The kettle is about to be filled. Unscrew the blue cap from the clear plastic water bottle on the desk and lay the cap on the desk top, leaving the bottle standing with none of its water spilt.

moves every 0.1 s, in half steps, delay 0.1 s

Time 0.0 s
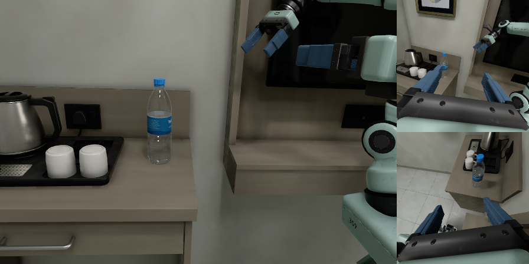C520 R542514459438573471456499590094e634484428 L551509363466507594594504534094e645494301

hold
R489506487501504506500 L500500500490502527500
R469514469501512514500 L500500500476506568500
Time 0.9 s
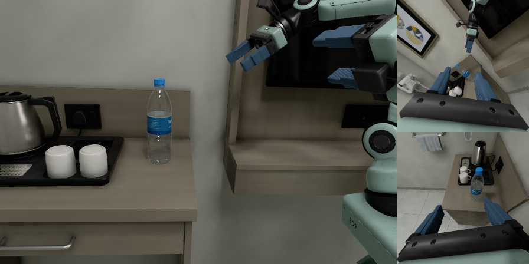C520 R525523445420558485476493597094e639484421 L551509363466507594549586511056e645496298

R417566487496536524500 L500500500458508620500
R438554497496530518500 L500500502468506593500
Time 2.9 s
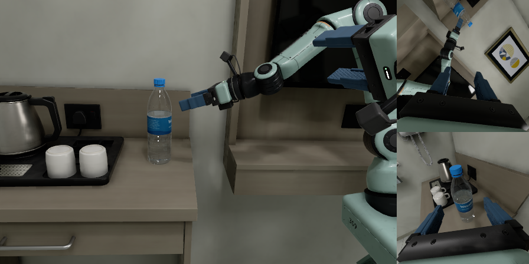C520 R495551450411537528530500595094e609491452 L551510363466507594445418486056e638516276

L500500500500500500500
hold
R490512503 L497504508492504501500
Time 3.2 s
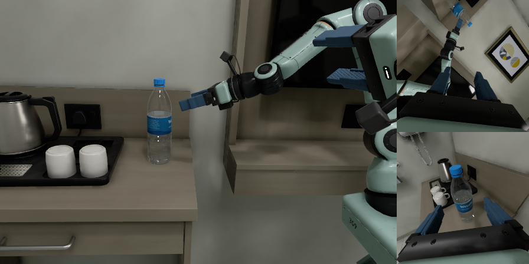C520 R495551450411537528530500595094e609491452 L551510363466507594445418486056e638516276

R474530506500500502500 L492508521478512504500
R453554512502500504500 L485514533464518505500
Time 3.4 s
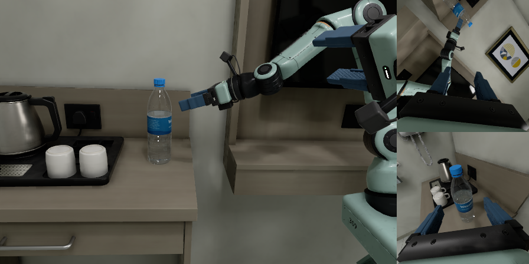C520 R495551451411536528530500595094e609491453 L551510364467509594445417488056e638515276

R433574518503498506500 L481516540457522508500
R418578521503498506500 L483518538458522506500
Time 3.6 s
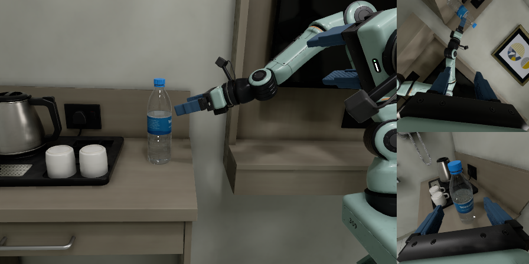C520 R491556452411535528530500595094e605493454 L550511366472518594446416500056e635511279

R410572524501498506500 L487514531462520507500
R410554524 L490512525470516505500
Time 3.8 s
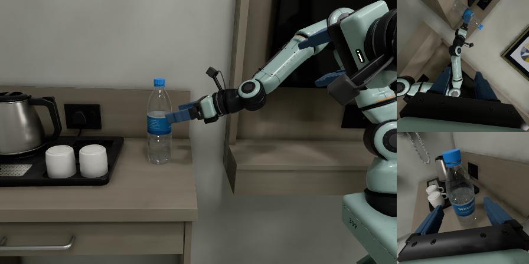C520 R484563453410534528529500596094e596497455 L548512369478529593448416514056e631506285

R416540525 L492508519476512504500
R432526522 L493506513484508501500
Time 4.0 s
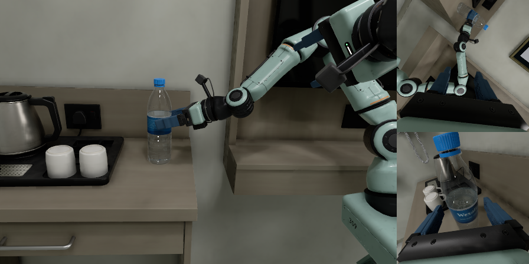C520 R476567455410533527529500596094e589503457 L547513371481537591450416523056e628502289

R447516517
R465508511
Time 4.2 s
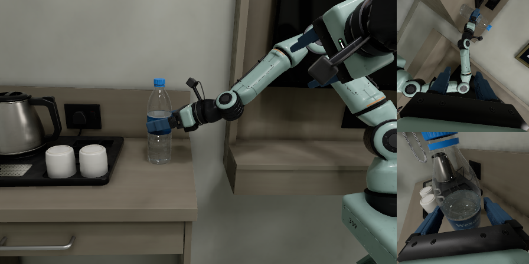C520 R471569457410533528529500596094e584507458 L547514373483541590451417529056e626500292

hold
hold
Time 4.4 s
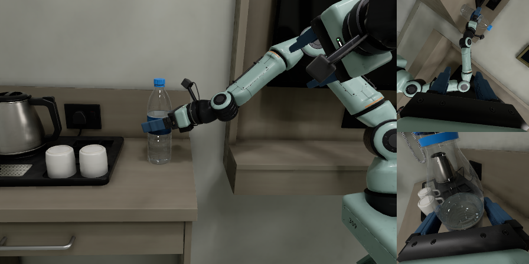C520 R468570458410533527529500596094e581509458 L547514373484541590451418529056e626500293

R498500500502500500473
R500498500
